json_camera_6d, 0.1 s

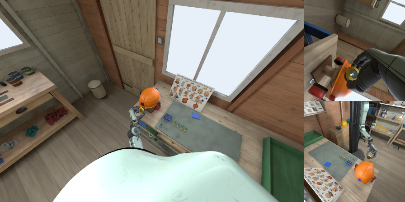R -99 88 934, 58 -42 70, -80 -47 37, 47, tips 21 23 149, 31 89 150, 8 89 150, -13 51 68. Base. Head -36 52. Camera 980, 0 -62 -78
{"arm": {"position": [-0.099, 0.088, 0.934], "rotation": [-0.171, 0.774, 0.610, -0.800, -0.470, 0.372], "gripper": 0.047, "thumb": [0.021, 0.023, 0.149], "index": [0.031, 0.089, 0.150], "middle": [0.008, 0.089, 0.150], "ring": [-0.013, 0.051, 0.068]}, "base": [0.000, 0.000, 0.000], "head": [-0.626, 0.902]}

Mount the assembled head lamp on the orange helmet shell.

{"arm": {"position": [-0.110, 0.081, 0.934], "rotation": [-0.137, 0.744, 0.654, -0.800, -0.472, 0.370], "gripper": 0.032, "thumb": [0.022, 0.046, 0.144], "index": [0.030, 0.077, 0.148], "middle": [0.008, 0.077, 0.147], "ring": [-0.013, 0.051, 0.068]}, "base": [0.000, 0.000, 0.000], "head": [-0.623, 0.902]}
